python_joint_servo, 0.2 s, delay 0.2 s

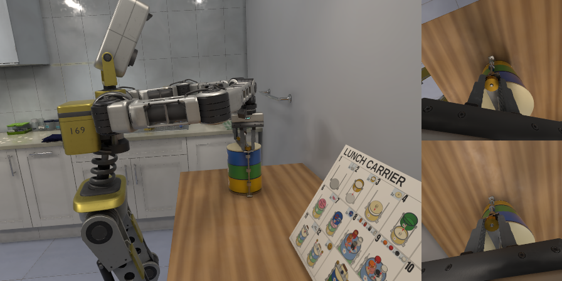R joints 94 29 -87 85 -87 95 -16, 495 -120 197, 0 0 -100, -95 30 0, 24. L joints 93 12 -86 69 91 -95 105, 518 34 197, 0 0 -100, 74 -67 0, 24. Torso joints 458. Base. Camera 134 -1104 481, 22 95 -24, 97 -24 -6
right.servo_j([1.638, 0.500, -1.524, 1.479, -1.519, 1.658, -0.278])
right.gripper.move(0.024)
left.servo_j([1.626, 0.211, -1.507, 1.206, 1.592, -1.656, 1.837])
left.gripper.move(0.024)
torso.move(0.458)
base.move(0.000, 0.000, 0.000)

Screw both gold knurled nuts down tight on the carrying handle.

right.servo_j([1.668, 0.501, -1.563, 1.479, -1.488, 1.634, 0.593])
right.gripper.move(0.015)
left.servo_j([1.636, 0.211, -1.518, 1.203, 1.608, -1.651, 0.968])
left.gripper.move(0.015)
torso.move(0.457)
